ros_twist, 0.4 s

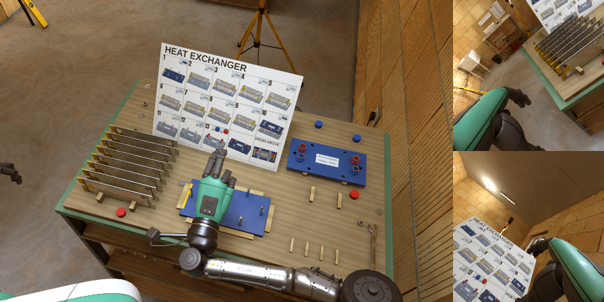R 510 -49 214, 88 1 -48, 48 0 88, 92, tips 15 -8 124, 23 98 125, 6 102 125, -10 40 66, -21 39 60. L 341 449 149, 0 0 -100, -100 0 0, 81, tips 15 2 124, 23 -92 126, 6 -96 125, -10 -40 66, -21 -39 60. Base. Camera 85 -162 907, 58 13 -81, 26 -97 4

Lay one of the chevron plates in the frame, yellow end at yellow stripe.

right_twist: {linear: {x: -0.003, y: 0.228, z: -0.076}, angular: {x: -0.02, y: -0.01, z: 0.02}}
right_gripper: {position: 0.090}
right_thumb: {thumb_x: 0.000, thumb_y: 0.004, thumb_z: 0.001}
right_index: {index_x: 0.002, index_y: 0.002, index_z: 0.000}
right_middle: {middle_x: 0.000, middle_y: -0.004, middle_z: 0.000}
right_ring: {ring_x: -0.002, ring_y: 0.000, ring_z: 0.000}
right_little: {little_x: -0.001, little_y: 0.000, little_z: 0.002}
left_twist: {linear: {x: 0.227, y: -0.138, z: -0.012}, angular: {x: 0.00, y: 0.01, z: 0.02}}
left_gripper: {position: 0.046}
left_thumb: {thumb_x: 0.000, thumb_y: -0.044, thumb_z: 0.000}
left_index: {index_x: -0.001, index_y: 0.038, index_z: 0.001}
left_middle: {middle_x: 0.000, middle_y: 0.041, middle_z: 0.000}
left_ring: {ring_x: 0.000, ring_y: 0.000, ring_z: 0.000}
left_little: {little_x: 0.000, little_y: 0.000, little_z: 0.000}
cmd_vel: {linear: {x: 0.000, y: 0.000}, angular: {z: 0.000}}
